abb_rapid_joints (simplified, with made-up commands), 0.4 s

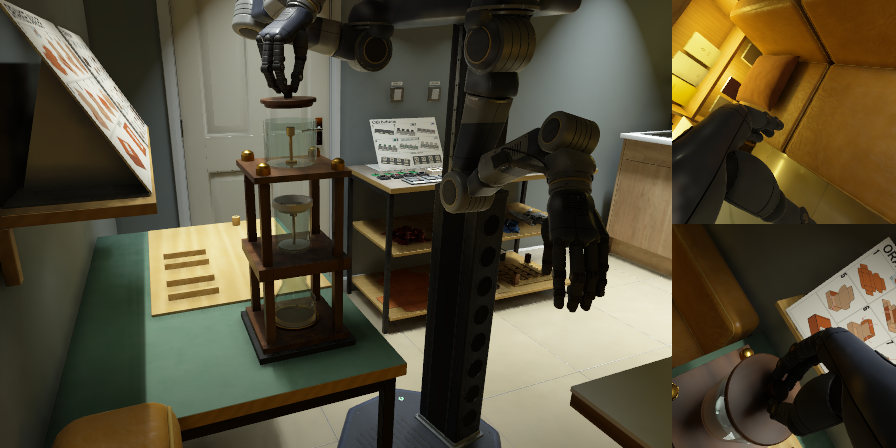R joints 15 106 -74 100 74 -89 67, 444 43 513, 0 -1 -100, 95 32 -1, 15, tips 15 31 124, 24 63 125, 6 61 126, -10 43 56, -22 41 51. L joints 85 -6 -9 123 17 -84 -27, 224 482 237, 0 0 -100, -70 -72 0, 96, tips 15 12 123, 21 -106 124, 4 -106 125, -13 -107 122, -28 -104 102. Torso joints 766. Base. Camera 853 857 547, -51 -80 -32, -85 53 0
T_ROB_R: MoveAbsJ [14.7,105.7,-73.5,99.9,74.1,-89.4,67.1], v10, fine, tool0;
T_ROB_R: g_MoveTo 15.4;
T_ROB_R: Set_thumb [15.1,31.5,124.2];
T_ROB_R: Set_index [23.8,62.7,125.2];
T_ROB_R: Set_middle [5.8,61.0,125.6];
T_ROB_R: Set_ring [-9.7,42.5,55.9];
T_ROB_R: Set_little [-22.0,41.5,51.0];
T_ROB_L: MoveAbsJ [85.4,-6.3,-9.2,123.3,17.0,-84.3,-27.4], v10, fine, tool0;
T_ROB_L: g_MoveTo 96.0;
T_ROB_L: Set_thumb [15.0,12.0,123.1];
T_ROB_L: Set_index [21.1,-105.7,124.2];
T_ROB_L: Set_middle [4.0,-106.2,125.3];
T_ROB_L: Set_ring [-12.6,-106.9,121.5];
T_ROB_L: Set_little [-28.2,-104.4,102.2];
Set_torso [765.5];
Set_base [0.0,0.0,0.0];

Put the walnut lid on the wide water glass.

T_ROB_R: MoveAbsJ [14.4,104.4,-74.7,100.6,72.6,-88.3,67.6], v30, fine, tool0;
T_ROB_R: g_MoveTo 0.4;
T_ROB_R: Set_thumb [16.2,44.7,120.3];
T_ROB_R: Set_index [22.7,56.0,123.4];
T_ROB_R: Set_middle [5.5,54.1,122.8];
T_ROB_R: Set_ring [-9.9,42.0,56.5];
T_ROB_R: Set_little [-21.6,41.4,51.5];
T_ROB_L: MoveAbsJ [85.4,-6.3,-9.2,123.2,17.0,-84.3,-27.5], v10, fine, tool0;
Set_base [0.1,0.1,0.0];
